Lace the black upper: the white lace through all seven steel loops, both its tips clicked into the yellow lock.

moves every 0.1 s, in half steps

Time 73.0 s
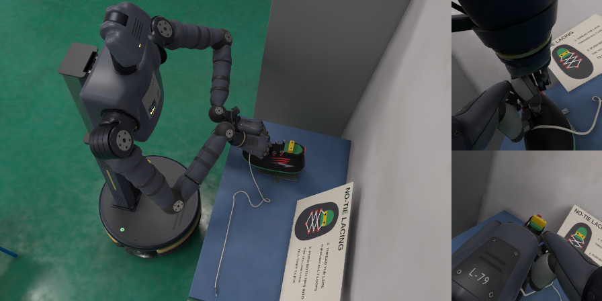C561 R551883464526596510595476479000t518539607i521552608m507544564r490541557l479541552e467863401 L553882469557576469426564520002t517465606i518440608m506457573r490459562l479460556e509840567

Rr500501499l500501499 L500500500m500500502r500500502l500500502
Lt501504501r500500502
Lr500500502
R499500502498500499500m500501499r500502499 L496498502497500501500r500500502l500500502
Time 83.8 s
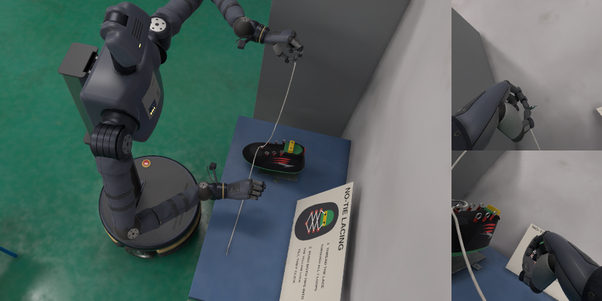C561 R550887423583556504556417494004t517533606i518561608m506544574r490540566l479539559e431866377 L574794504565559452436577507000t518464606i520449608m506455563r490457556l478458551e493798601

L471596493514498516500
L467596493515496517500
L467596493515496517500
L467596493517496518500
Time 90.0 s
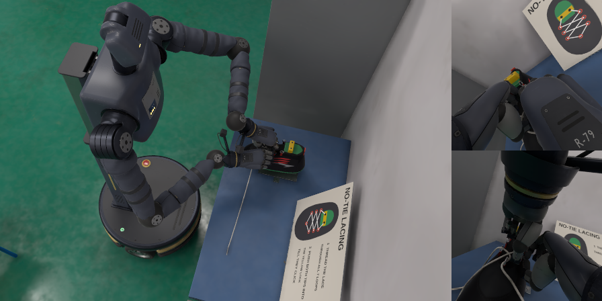C561 R557881456566570528575437482000t517537607i519553608m506544574r490540566l479539559e449869390 L556880462517598502402517511000t518463606i519449608m506455563r490457556l478458551e525828545

Rt501502498i501497498m500500498r500500498l500500499
Rt501503497i501495497m500500497r500500497l501500497
Rm500500497
Rt500502499m500500497r500500497
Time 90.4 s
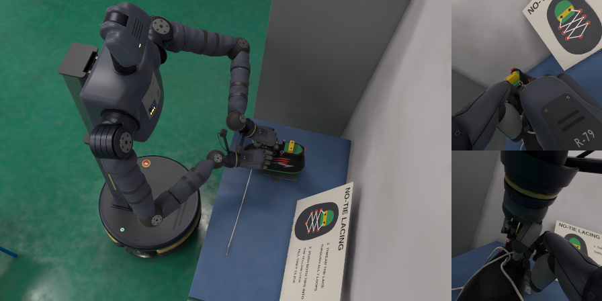C561 R557881456566570528575437482000t518538605i519552607m506544571r490540563l479539557e449869390 L556880462517598502402517511000t518463606i519449608m506455563r490457556l478458551e525828545

Rt500503499m500500497r500500497l500500498
Rt501504499i501495498m500500497l500500498
Rt501505498i501495497m500500497r500500497l500500498 Lt500495498i501504497
Rt501506498i501494497m500500497l500501498 Lt500498499i500502499
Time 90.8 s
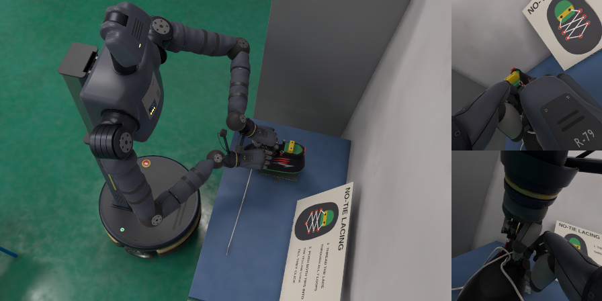C561 R557881456566570528575437482000t518538606i520551608m506544568r490540561l479539555e449869390 L556880462517598502402517511000t518463606i519449608m506455563r490457556l478458551e525828545

Rt501507497i501493496m500500497r500501498 Lt500501500i500499500
Rl500501498 Lt500503500i500498500
Rt501508496i501491495m500501498r499501498 Lt500504500i499496500
L500500500t500504500i499495500
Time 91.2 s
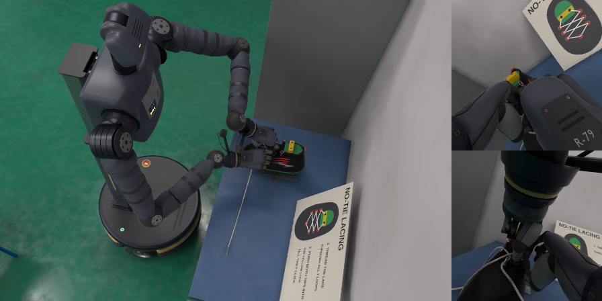C561 R557881456566570528575437482000t518538606i521551608m507544565r491541558l479541552e449869390 L556880462517598502402517511000t517466607i519447608m506455563r490457556l478458551e525828545

Lt500504500i499492500m500501505r500502504l501502503
Rm500500499r500501499l500501499 Lt500501500i499494500m500501506l500501503
Lt500498500m500500506r500502507l500501504
L497496501497500498500m500500506r500500504l500501502
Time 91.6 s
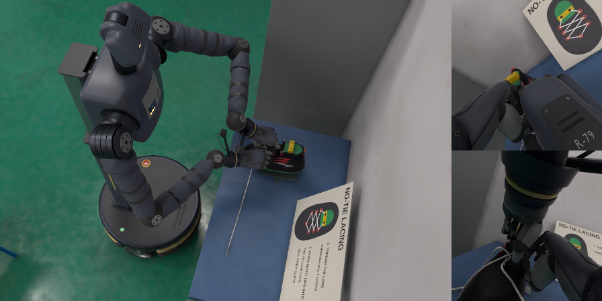C561 R557881456566570528575437482000t517538606i519551608m507545563r490542557l478542551e449869390 L556880462518598502402517511006t517469606i518439608m506456568r490459560l478459554e525828545

R499500497498500496500r500501499 L496492502492500497500m500500505r500500502l501502504
R498500492493500488500 L496484507488500492500m500501504r500500502
R500500486489502484500e484504499 L495480508484500488500m500500502r500500502l501501503
R499500483488502481500e483502496 L494482506484502485500m500500502r500500502
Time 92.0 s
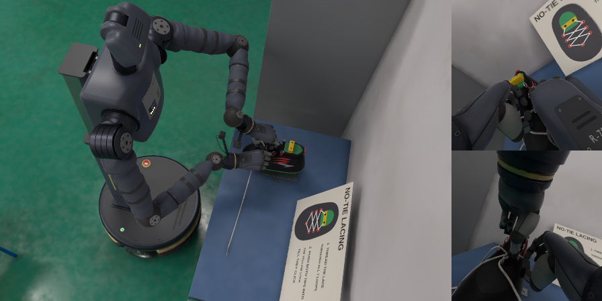C561 R557881454571566524570431485000t517538606i519551608m507545563r490542556l478542551e447869391 L556877463523597494403524509004t518467606i518438608m506457573r490459564l479461558e524829549

R497502482488500481500e481504497 L496490500485502486500r500500502l500500502
R500504478491500487500 L499498487490502489500
R500502478497500493500 L500506474r500501501e503506481
R500502478499500494500 L500510469498500496500e507504471
